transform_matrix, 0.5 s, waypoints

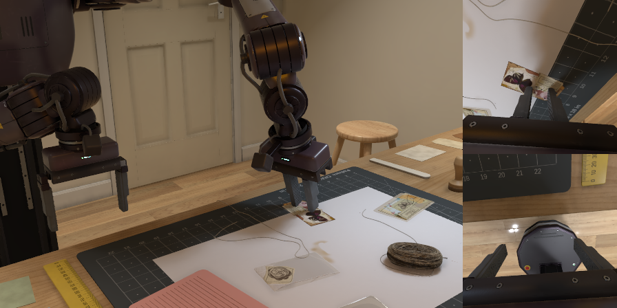R 372 47 774, 0 0 -100, 0 -100 0, 110. L 546 374 768, -7 30 -95, -97 -23 0, 24. Camera 1131 -170 1135, -78 53 -33, 56 83 -3
right matrix: 1.000 0.000 -0.001 0.372 0.000 -1.000 -0.002 0.047 -0.001 0.002 -1.000 0.774; gripper: 0.110
left matrix: 0.219 -0.973 -0.068 0.546 -0.926 -0.229 0.301 0.374 -0.308 -0.003 -0.951 0.768; gripper: 0.024

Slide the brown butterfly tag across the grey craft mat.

right matrix: 1.000 0.000 -0.001 0.372 0.000 -1.000 -0.001 0.047 -0.001 0.001 -1.000 0.773
left matrix: 0.253 -0.964 -0.087 0.541 -0.915 -0.267 0.301 0.373 -0.314 0.003 -0.950 0.767
